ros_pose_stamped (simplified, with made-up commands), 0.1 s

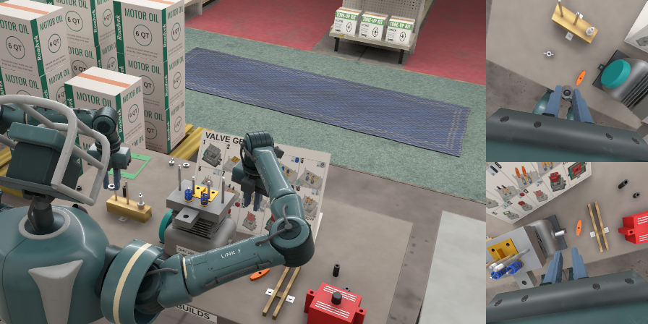R 483 -278 262, 14 8 -99, -10 -99 -9, 18. L 429 137 221, 0 1 -100, 28 -96 -1, 22. Base. Camera -645 -714 1165, 78 32 -54, 41 -91 5
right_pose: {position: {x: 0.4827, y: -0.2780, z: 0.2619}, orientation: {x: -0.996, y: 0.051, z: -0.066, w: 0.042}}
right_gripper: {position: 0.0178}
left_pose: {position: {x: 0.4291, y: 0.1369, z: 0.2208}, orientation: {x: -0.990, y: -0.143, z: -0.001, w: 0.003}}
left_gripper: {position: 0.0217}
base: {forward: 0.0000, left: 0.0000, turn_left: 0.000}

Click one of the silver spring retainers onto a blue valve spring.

right_pose: {position: {x: 0.4827, y: -0.2780, z: 0.2619}, orientation: {x: -0.996, y: 0.052, z: -0.066, w: 0.041}}
left_pose: {position: {x: 0.4350, y: 0.0872, z: 0.2478}, orientation: {x: -0.990, y: -0.143, z: -0.002, w: 0.002}}
left_gripper: {position: 0.0000}
base: {forward: 0.0000, left: -0.0001, turn_left: 0.000}
